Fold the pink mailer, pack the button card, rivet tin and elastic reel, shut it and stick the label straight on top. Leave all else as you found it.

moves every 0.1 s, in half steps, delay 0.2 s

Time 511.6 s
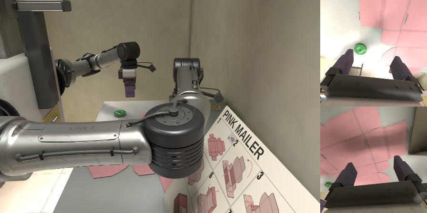C522 R520587418500600500507500400094e507550338 L468587500500600500507500400094e409567550

hold
R500498500 L500498500
R500490500e500490500 L500490500e500490500
R500480500e500480500 L500480500e500480500
R500470500e500470500 L500470500e500470500
R500464500e500464500 L500462500e500462500
R500454500e500456500 L500454500e500452500
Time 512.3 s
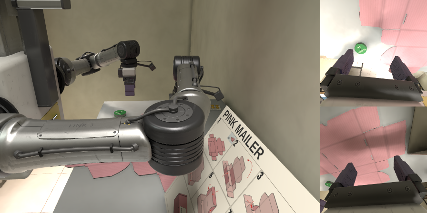C522 R520584418500600500507500400094e507547338 L468584500500600500507500400094e409563550

R500446500e500450500 L500448500e499444501
R500448500e500452500 L500450500e499446501
R500452500e500454500 L501452501e500450500
R500456500e500456500 L500456500e500456500
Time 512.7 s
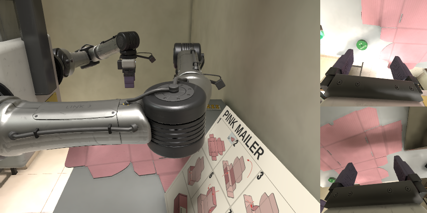C522 R520573418500600500507500400094e507536338 L468573500500600500507500400094e409552550

R500458500e500456500 L500456500e501458499
R500458500e500456500 L501456499e501458499
R500452500e500452500 L501452499e501452501
R500458500e500458500 L500460500e500460500
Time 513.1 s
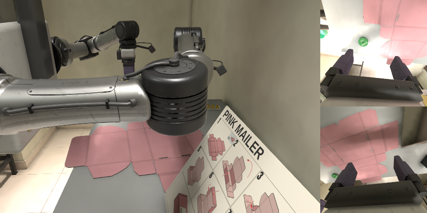C522 R520564418500600500507500400094e507527338 L468563500500600500507500400094e409543550

R500464500e500462500 L500464500e500464500
R500464500e500464500 L500464500e500464500
R500462500e500462500 L500462500e500462500
R500462500e500464500 L500462500e500462500
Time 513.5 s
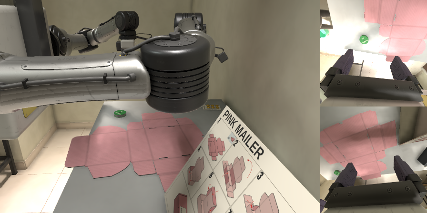C522 R520555418500600500507500400094e507518338 L468555500500600500507500400094e409534550

R500464500e500462500 L500462500e500462500
R500460500e500460500 L500460500e500460500
R500458500e500460500 L500460500e500460500
R500462500e500462500 L500462500e500462500
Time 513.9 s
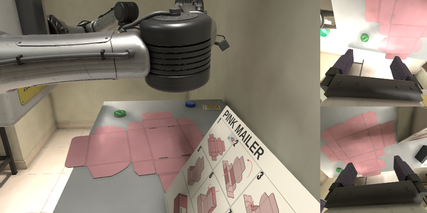C522 R520546418500600500507500400094e507510338 L468545500500600500507500400094e409526550

R500464500e500464500 L500464500e500462500
R500464500e500464500 L500464500e500464500
R500464500e500462500 L500464500e500464500
R500466500e500464500 L500464500e500466500
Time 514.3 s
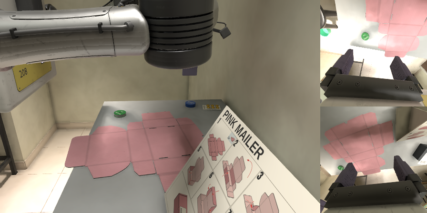C522 R520539418500600500507500400094e507502338 L468538500500600500507500400094e409518550

R500464500e500464500 L500464500e500464500
R500464500e500464500 L500464500e500466500
R500468500e500466500 L500468500e499470499
R500474500e500470500 L500476500e499478499
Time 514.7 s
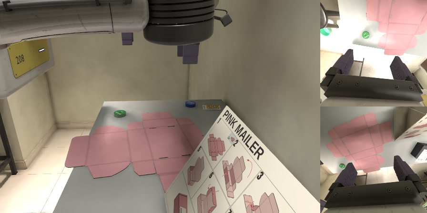C522 R520531418500600500507500400094e507494338 L468531500500600500507500400094e409510550

R500484500e500480500 L500484500e499486499
hold
hold
hold
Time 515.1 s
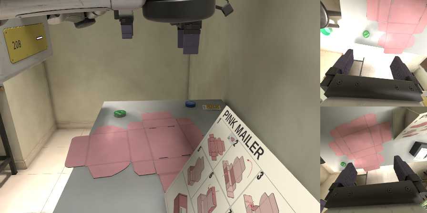C522 R520526418500600500507500400094e507490338 L468526500500600500507500400094e409507549

hold
hold
L525530515500492500486e493466504
L548564531500484500500e496474504
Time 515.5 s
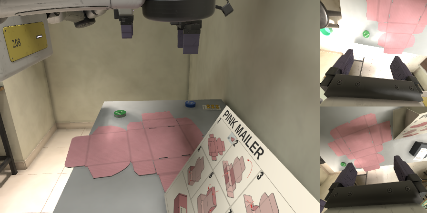C522 R520526418500600500507500400094e507490338 L468526500500600500507500400094e409507549

L554590540500478500500e506516497
L546606534500476500500
L520620525500476500500
L495626515501478499500
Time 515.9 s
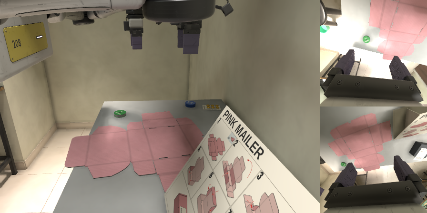C522 R520526418500600500507500400094e507490338 L478544507499600500521500402080e410509549

L474624508501480499500
R500500500 L462622500500482497500
L452620498500482500500e473508498
L442614497500482500500e468520495
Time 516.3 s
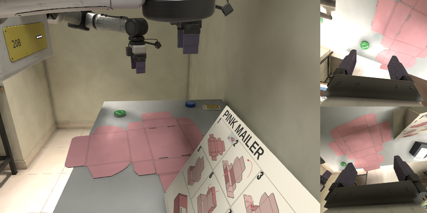C522 R520526418500600500507500400094e507490338 L474570509500600500536500407080e404511549

L429606495500476500500
L419594496501470499500
L411574498501468499500e511432512
L411552496500470500500e557392518
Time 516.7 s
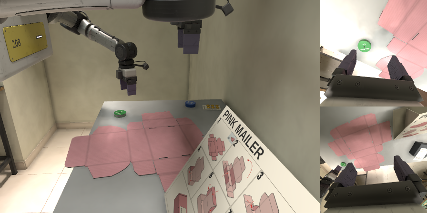C522 R520526418500600500507500400094e507490338 L460593508500600500552500414080e397513548

L445524497499480501500e556422510
Le524472502
L497500497
hold
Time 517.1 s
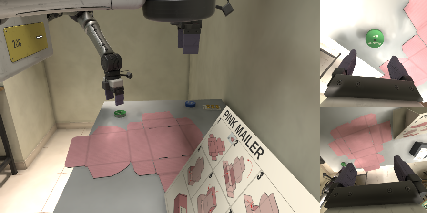C522 R520526418500600500507500400094e507490338 L448600508500600500564500423080e406498550

L503502503
L512520513e449560493
L523540522
L521556519
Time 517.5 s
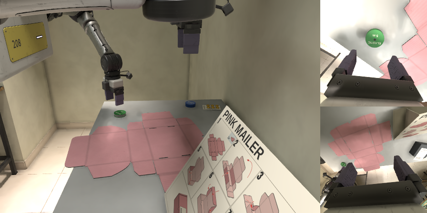C522 R520526418500600500507500400094e507490338 L449602509500600500564500423080e401503550

L517560512
L511552506
L504542502
L499530501
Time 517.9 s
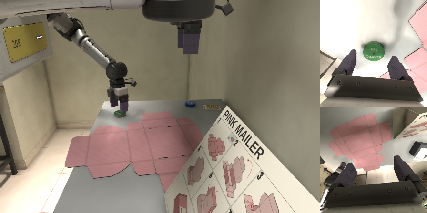C522 R520526418500600500507500400094e507490338 L452613512499600500564500423080e392524545

L499520501
hold
hold
hold
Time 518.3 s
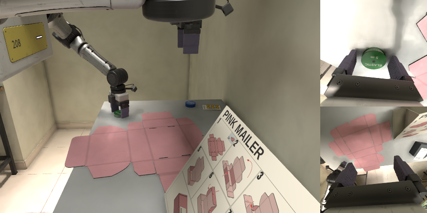C522 R520526418500600500507500400094e507490338 L452618512499600500564500423080e390529543

L500500500500500500471
hold
hold
hold
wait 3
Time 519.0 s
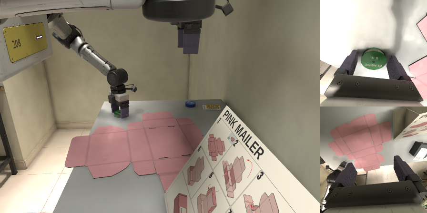C522 R520526418500600500507500400094e507490338 L452618512500600500564500423066e390529543

hold
hold
hold
L500476500
L503450500
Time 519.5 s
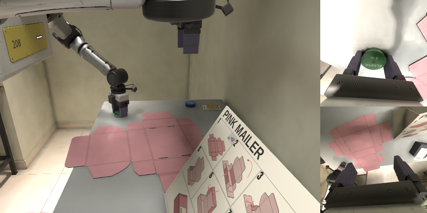C522 R520526418500600500507500400094e507490338 L452618512500600500564500423057e390529543

L514430498500504500500
L531426490500510500500
L557442482500520500500e520514498
L580462474500526500500
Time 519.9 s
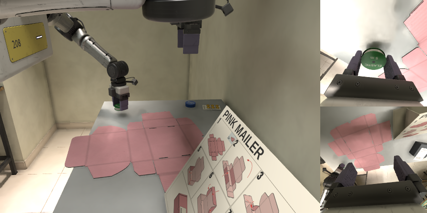C522 R520526418500600500507500400094e507490338 L455605511500600500561500421057e395518547

L596478465500532500500
L603484464500534500500
L606488464500536500500
L604492465499534499500
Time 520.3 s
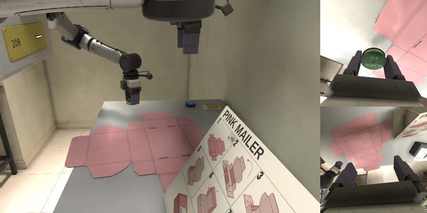C522 R520526418500600500507500400094e507490338 L474599505499600500542500409057e403535541

L600494467499532499500
L590496471501530499500
L559498481501520499500
L523500492
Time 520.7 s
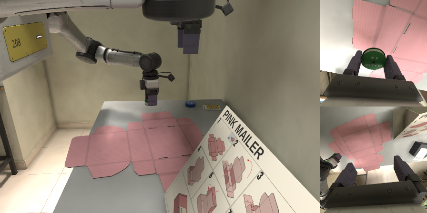C522 R520526418500600500507500400094e507490338 L495598497500600500519500402057e421548532

hold
L497500503
hold
hold
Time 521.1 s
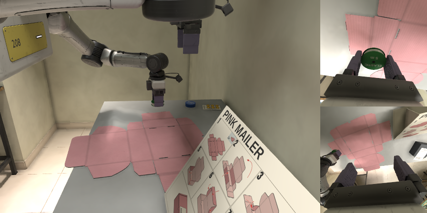C522 R520526418500600500507500400094e507490338 L498598496500600500516500401057e424549530

B500502499
B500508496
B500518492
B501529487
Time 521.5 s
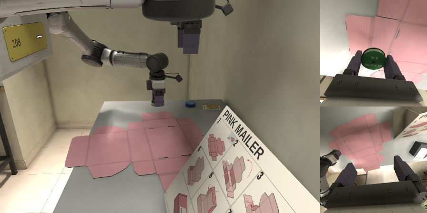C522 R520526418500600500506500400094e507490339 L499598497500600500515500401057e424549531

B501540481
B499549477
B498557474
B498563471
